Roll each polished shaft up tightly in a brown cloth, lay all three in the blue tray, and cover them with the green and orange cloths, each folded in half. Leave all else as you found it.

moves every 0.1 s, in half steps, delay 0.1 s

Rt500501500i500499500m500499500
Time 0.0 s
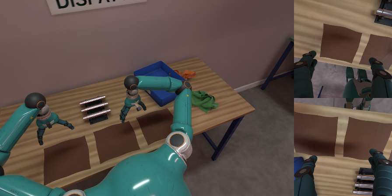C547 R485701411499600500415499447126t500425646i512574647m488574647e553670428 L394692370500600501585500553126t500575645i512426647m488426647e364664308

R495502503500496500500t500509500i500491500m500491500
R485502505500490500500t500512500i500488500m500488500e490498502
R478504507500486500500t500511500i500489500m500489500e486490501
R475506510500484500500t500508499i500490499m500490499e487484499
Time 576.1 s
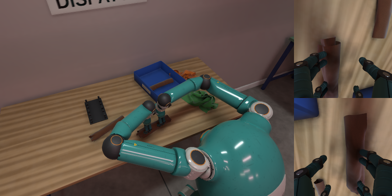C547 R518732427485596522554527421081t500451645i512549646m488549647e590679453 L497733413485596522446473580080t500549645i512452646m488452647e472659335

R495506509 L494508510
R492502512m500499500 L492502512
R491500511 L494500510
R493498508i500499500 L493498508
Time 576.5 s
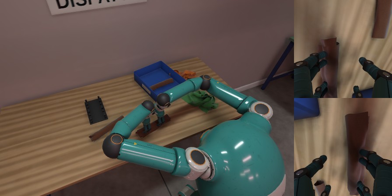C547 R517733429485596522554527420081t500451645i512549646m488549647e590679453 L496734415485596522446473580080t500549645i512452646m488452646e472660336

R495496506 L495496506502500501500
R495496509502500501500i500499501m500499500 L495494509
R494494510 L494494510502500501500
R492494512502500501500 L494494510502500501500
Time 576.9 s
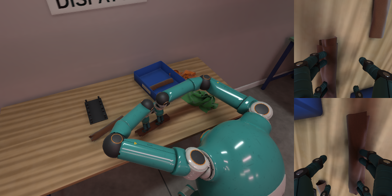C547 R515732431485596523554527421081t500451645i512549647m488548646e590679452 L495733417484596523446472579080t500549645i512452646m488452646e472659337

R492496512503500503500i500498500m500499500 L494494510502500501500e503492505
R492496512 L492494512502500501500
R492496512 L492496512502500501500
R491498513502500501500m500499500 L491496513
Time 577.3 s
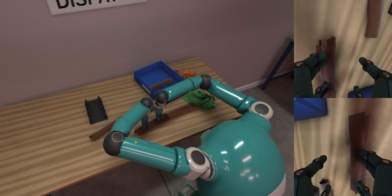C547 R514731433484596524554529421080t500451645i512548647m488548646e590678452 L493731419484596524446471579080t500549645i512452646m488452646e473658338

R491498513 L491496513502500501500
R491498513503500503500 L491496513
R491500513 L491498513502500501500
R490500515m500500501 L489498512503500503500
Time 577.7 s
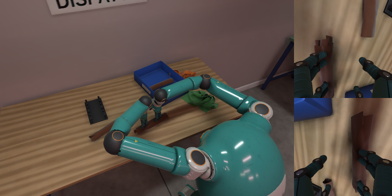C547 R512730436483595524554530421080t500451645i512547647m488547646e590677452 L491730422483595524446470579080t500549645i512452646m488452646e473659340

R490502515i500501500 L489500512
R490504515504500501500 L491500513
R491504513 L491500513503500500500
R491504513503500503500 L491502513
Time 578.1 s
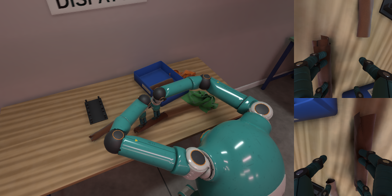C547 R510729439483595525554531421079t500451645i512547647m488547647e589677451 L489730425482595526447469578080t500549645i512452646m488453646e473659341

R491506513503500503500m500501500 L492502512502500501500
R491506513i500502500m500502500 L492500512m500499500
R494506510 L491500511502500501500
R493504508m500503500 L492500509
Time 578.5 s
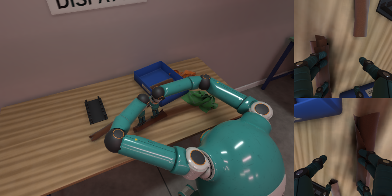C547 R508730441482595526553532422080t500450645i512547646m488547647e589678451 L488730427482595527447468578080t500549645i512452646m488452646e473659342

R493502508503500503500 L495500509
R495500509i500502500 L496500507502500501500
Ri500501500m500500499
Ri500499500m500499500
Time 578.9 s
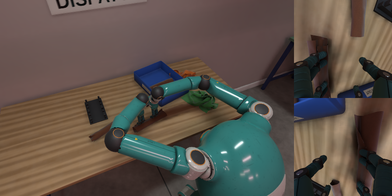C547 R507730443481594527553533422081t500451645i512549647m488549647e589678451 L487730429481594528447466578080t500549645i512452646m488452646e473660343

Ri500499500
hold
hold
R500494500 L500496500
R500488500498500499500 L500490500498500499500
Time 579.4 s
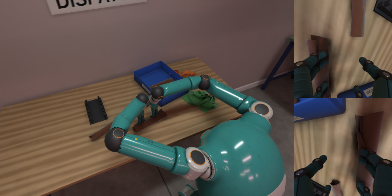C547 R507730443481594527553533422080t500451645i512548646m488548647e589678451 L487730429481594528447466578080t500549645i512452646m488452646e473660343

R500486497 L501486498
R502490494498500499500 L504488495498500499500
R506494490497500497500 L505492491497500497500
R510496485497500497500 L509494487
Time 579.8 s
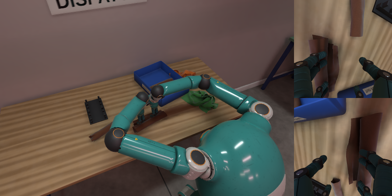C547 R507727442482595526553532422080t500451645i512548647m488548647e588676451 L487728428482595527447468578080t500549645i512452646m488452646e473659342

R512498484497500497500 L512498484497500497500
R513500482497500497500 L513500482496500499500
R513506482497500497500e503496503 L513506479496500499500
R513510482497500497500 L514510481497500497500
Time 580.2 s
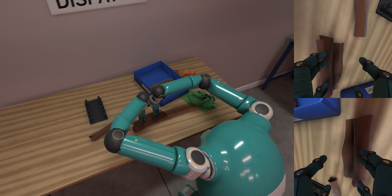C547 R510727438484596524554529421080t500451645i512548647m488548647e589676451 L490727424483596524446471579080t500549645i512452646m488452646e473658340

R512514484 L510514485e499496492
R509518487497500497500 L508516488498500499500
R505518494 L504518493
R501518498 L501520496498500499500
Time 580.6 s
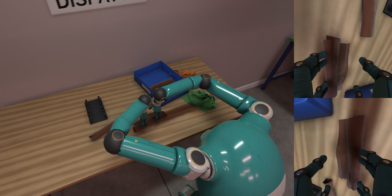C547 R512730435485596522554527421080t500451645i512548647m488548647e589678452 L492730421484596523446472579080t500549645i512452646m488452646e473658339

R499516502 L499518502498500499500
R497512503 L498512506
R495508506 L495508509
R494506510 L494504510
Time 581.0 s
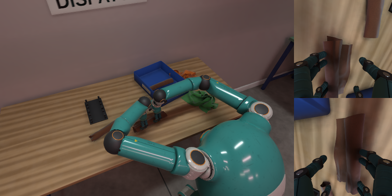C547 R512733435485596522555527421080t500451645i512548646m488548647e589679452 L492734421485596522446473580080t500549645i512452646m488452646e473660341

R494500510 L494500510
R493496508 L496498507
R495494506502500501500 L495494506502500501500
R496496507 L493494508
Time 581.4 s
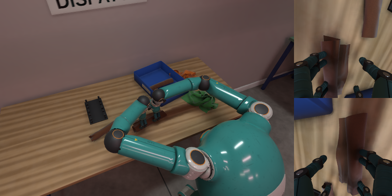C547 R511733437485596522555527421080t500451645i512548647m488548647e589679451 L490734423485596522446473580080t500549645i512452646m488451646e473660342

R495494509 L495494509502500501500
R494494510502500501500 L494494510
R492494509 L494494510502500501500
R492494512502500501500 L494494510
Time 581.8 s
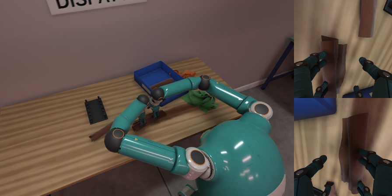C547 R509732439484596523554528421080t500451645i512548646m488548647e589678451 L489732425484596523446472579080t500549645i512452646m488451646e473660343

R492494512 L492494512502500501500
R491496513502500501500 L491496513502500501500
R489496512 L491496513502500501500
R491496513503500503500 L491496511502500501500
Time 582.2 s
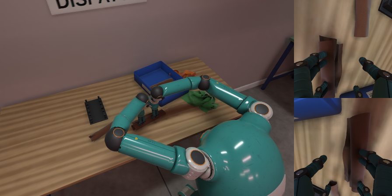C547 R508730442484596524554529421081t500451645i512548646m488548647e588678450 L487731428483596524446471579080t500549645i512452646m488452646e473660344

R491498513 L491498511
R490500515 L491498513502500501500
R490502515502500501500 L490498515
R490502515504500501500m500499500 L491498513503500500500
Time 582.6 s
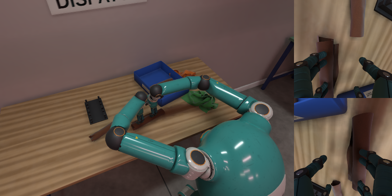C547 R506729445483595524554530421080t500451645i512548646m488548647e587677450 L485730430482595525447469579080t500549645i512452646m488452646e474660346

R490504515 L491500513
R491504513 L491500513502500501500
R491506513503500503500 L492500512
R492506512 L492500512502500501500
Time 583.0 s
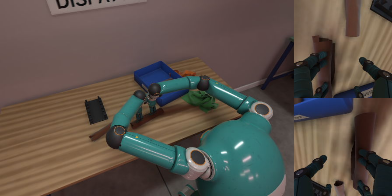C547 R504729447483595526554531422079t500451645i512547646m488547646e587677449 L483730433482595526447468578080t500549645i512452646m488452646e474661347

R494506510m500501500 L494500510
R494506510i500502501m500502500 L492500509502500501500
R495504509502500501500 L492500509
R495502506m500502500 L496500507502500501500
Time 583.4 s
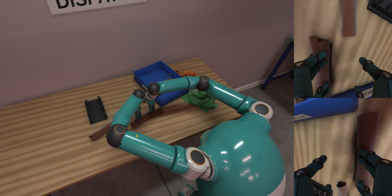C547 R502729450482595527554532422080t500451645i512547647m488547646e586678448 L482730435481595527447467578080t500549645i512452646m488452646e474661348

R496502505i500502500m500501500 L499500504
hold
hold
R501494498i500500499 L500494500
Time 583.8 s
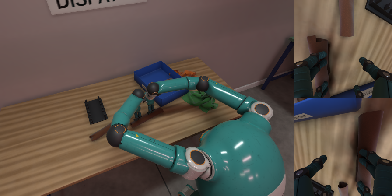C547 R502730450481594527553533422081t500451645i512549647m488548646e586678448 L481730436481594527447467578080t500549645i512452646m488452646e474661349

R501488498 L501488498e504488498
R503486497 L503486497498500499500
R504490495498500499500 L504490495
R506494490497500497500 L506496490497500497500
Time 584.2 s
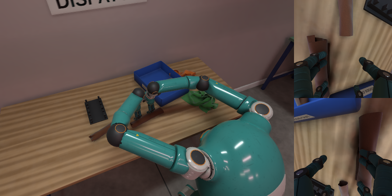C547 R502727450481594527553533422081t500451645i512548646m488548646e586676448 L482728436482595527447467578080t500549645i512452646m488452646e475659348

R509494487497500497500 L509496484497500497500
R512498484497500497500 L512498484497500497500
R513502482497500497500 L513500482497500497500
R514508481497500497500 L513506482496500499500
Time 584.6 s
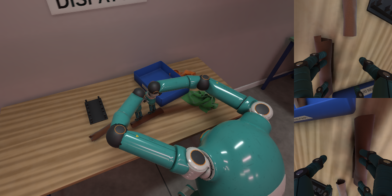C547 R504727447483595525554530421081t500451645i512548646m488548646e587676449 L484727433483595525446470579080t500549645i512452646m488452646e474659347

R513510482497502497500 L512510481496500499500
R510514485496502499500 L510516485
R508518488 L508518488497500497500
R505520494498500499500 L504520493
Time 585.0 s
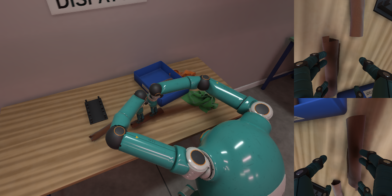C547 R507729443484596523554527420081t500451645i512548646m488548646e588678450 L486730429484596523446472579080t500549645i512452646m488452646e474659345

R501520498 L501520498
R497516503 L497516503
R496510505 L496508505
R493504508 L495504509
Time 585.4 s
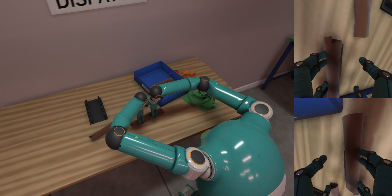C547 R507733443485596522554527420081t500451645i512548646m488548646e587680450 L486733429485596522446473580080t500549645i512452646m488452646e473661346

R492500512 L492502512
R494498510 L494498510
R493496508 L496496507502500501500
R495494506 L495496506
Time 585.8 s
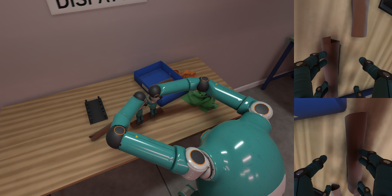C547 R506733445485596522554527420081t500451645i512548646m488549646e587680449 L485733431485596522446473580080t500549645i512452646m488452646e474661347

R495494506502500501500 L493494508
R495494509 L494494510502500501500
R494496510502500501500 L494494510
R492496512502500501500m500499500 L494496510
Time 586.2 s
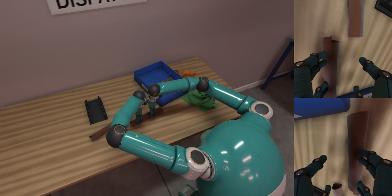C547 R504732447484596523554528420081t500451645i512549646m488549646e586679449 L484732433484596523446472579080t500549645i512452646m488452646e474661348

R492496512e495490496 L494496510503500500500
R492494512502500501500 L492496512
R492494512503500503500 L489494512502500501500
R491496513 L491494513502500501500
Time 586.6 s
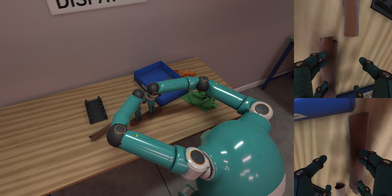C547 R503731449484596524554529421081t500451645i512549646m488548646e586678448 L482731435484596524446471579080t500549645i512452646m488452646e474661349

R491498513503500500500 L492496512503500503500
R491498513503500500500 L492498512e503494508
R491498513 L491498513
R491500513503500503500 L491498513502500501500
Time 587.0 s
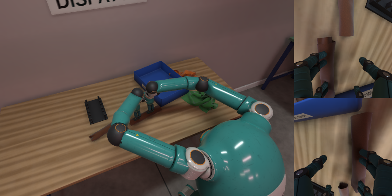C547 R501730452483595525554530421081t500451645i512548646m488548646e585677447 L481730437483595525447469579080t500549645i512452646m488452646e475661350

R492502512m500499501 L492500512
R492502512 L492500512502500501500
R491504511502500501500i500500501 L492500512
R492504512 L491500511502500501500
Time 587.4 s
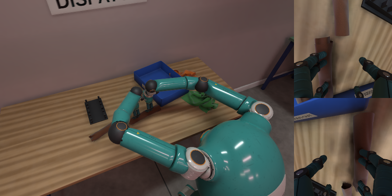C547 R499729454482595526553531421080t500451645i512548646m488546647e584677445 L479730440482595526447468579080t500549645i512452646m488452646e475661353

R492504512504500501500i500500501m500502501 L494500510
R492506509m500502500 L495500509502500501500
R493506508m500503500 L495502506
L496502505
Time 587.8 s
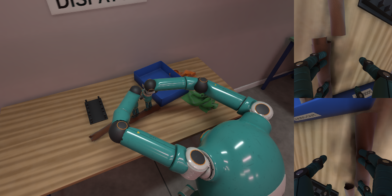C547 R498729457482595527553532422079t500451645i512546647m488546647e582677444 L477730442481594527447467578080t500549645i512452646m488452646e475662354

Ri500502500
Rm500503500
hold
Rm500502499
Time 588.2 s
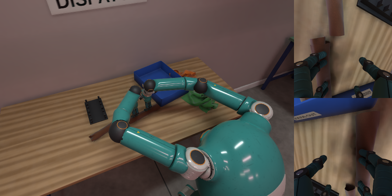C547 R497730457482594527553533422080t500450645i512548647m488548647e582677444 L477730443481594527447467578080t500549645i512452646m488452646e476662354

hold
R500500500t500505500i500497499m500498499 L500498500t500496500i500504500m500505500
R500494500498500499500i500496500m500495500 L500494500498500499500t500495500i500505500
R500488500496500499500i500495500m500495500 L500488500497500497500i500505500m500505500
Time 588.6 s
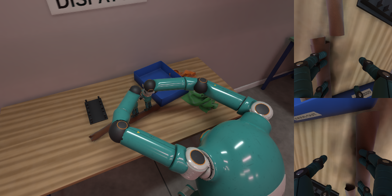C547 R497729457482595527553532422076t500454645i512546647m488547646e582677444 L477730443481595527447468578075t500547645i512454646m488455646e476662354

R500488500494500498500t500503500i500495500m500494500 L500488500495500496500t500497500i500505500m500504500
R501490498491500495500m500496500 L501490498492500493500t500498500i500503500
R506494490490500494500t500503500 L508494491490500494500t500497500
R513496482491500492500t500504500i500497500m500497500 L513496482490500494500t500496500i500504500m500504500
